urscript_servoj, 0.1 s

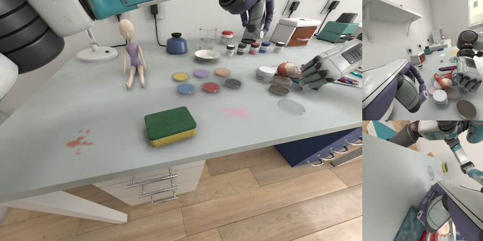R joints -3 86 42 91 129 -95 -114, 493 -458 -2, 45 14 -88, -36 93 -4, 0, tips 17 41 103, 20 52 101, 7 33 76, -8 29 69, -17 31 61. L joints 127 -1 -84 77 93 -37 38, 580 -323 126, -14 -52 -84, -61 71 -34, 0, tips 17 -40 104, 20 -52 101, 7 -34 78, -8 -30 71, -17 -31 63. Torso joints 64. Camera 243 -17 209, 67 -15 -73, -21 -98 0
servoj([-0.0506, 1.4994, 0.7383, 1.5959, 2.2539, -1.6580, -1.9882]) # right
rq_move(255) # right
set_thumb([0.017, 0.041, 0.103]) # right
set_index([0.020, 0.052, 0.101]) # right
set_middle([0.007, 0.033, 0.076]) # right
set_ring([-0.008, 0.029, 0.069]) # right
set_little([-0.017, 0.031, 0.061]) # right
servoj([2.2114, -0.0155, -1.4585, 1.3384, 1.6257, -0.6482, 0.6681]) # left
rq_move(255) # left
set_thumb([0.017, -0.040, 0.104]) # left
set_index([0.020, -0.052, 0.101]) # left
set_middle([0.007, -0.034, 0.078]) # left
set_ring([-0.008, -0.030, 0.071]) # left
set_little([-0.017, -0.031, 0.063]) # left
set_torso([0.064])

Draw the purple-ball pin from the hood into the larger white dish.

servoj([-0.0410, 1.4663, 0.7570, 1.6176, 2.2202, -1.6490, -1.9353]) # right
set_thumb([0.018, 0.043, 0.102]) # right
set_index([0.020, 0.050, 0.101]) # right
set_ring([-0.008, 0.029, 0.067]) # right
set_little([-0.016, 0.031, 0.062]) # right
servoj([2.2117, -0.0162, -1.4584, 1.3372, 1.6260, -0.6486, 0.6675]) # left
set_thumb([0.018, -0.042, 0.102]) # left
set_index([0.020, -0.050, 0.101]) # left
set_ring([-0.008, -0.030, 0.070]) # left
